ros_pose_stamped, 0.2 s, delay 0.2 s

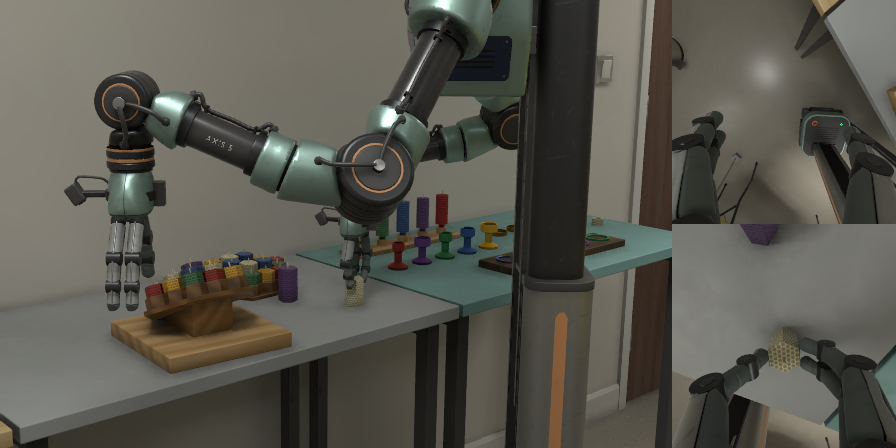R 221 -309 57, 0 0 -100, -30 -95 0, 33, tips 0 -25 145, 12 24 147, -12 25 147. L 497 411 248, 0 0 -100, 0 -100 0, 126, tips 0 75 145, 12 -74 147, -12 -74 147. Base. Camera 206 1664 608, 3 -98 -22, -100 -3 1
right_pose: {position: {x: 0.2210, y: -0.3087, z: 0.0573}, orientation: {x: 0.988, y: -0.154, z: -0.001, w: 0.001}}
right_gripper: {position: 0.0331}
right_thumb: {thumb_x: 0.0000, thumb_y: -0.0254, thumb_z: 0.1454}
right_index: {index_x: 0.0115, index_y: 0.0244, index_z: 0.1466}
right_middle: {middle_x: -0.0115, middle_y: 0.0250, middle_z: 0.1465}
left_pose: {position: {x: 0.4967, y: 0.4108, z: 0.2485}, orientation: {x: 1.000, y: 0.000, z: -0.001, w: 0.001}}
left_gripper: {position: 0.1261}
left_thumb: {thumb_x: 0.0000, thumb_y: 0.0751, thumb_z: 0.1454}
left_index: {index_x: 0.0115, index_y: -0.0741, index_z: 0.1465}
left_middle: {middle_x: -0.0115, middle_y: -0.0741, middle_z: 0.1465}
base: {forward: 0.0000, left: 0.0000, turn_left: 0.000}

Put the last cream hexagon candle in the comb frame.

right_pose: {position: {x: 0.2256, y: -0.3125, z: 0.0684}, orientation: {x: 0.987, y: -0.162, z: -0.002, w: 0.001}}
right_gripper: {position: 0.0134}
right_thumb: {thumb_x: 0.0000, thumb_y: -0.0026, thumb_z: 0.1364}
right_index: {index_x: 0.0115, index_y: 0.0072, index_z: 0.1407}
right_middle: {middle_x: -0.0115, middle_y: 0.0078, middle_z: 0.1414}
left_pose: {position: {x: 0.4966, y: 0.4106, z: 0.2486}, orientation: {x: 1.000, y: 0.000, z: -0.002, w: 0.000}}
base: {forward: 0.0002, left: -0.0001, turn_left: 0.000}
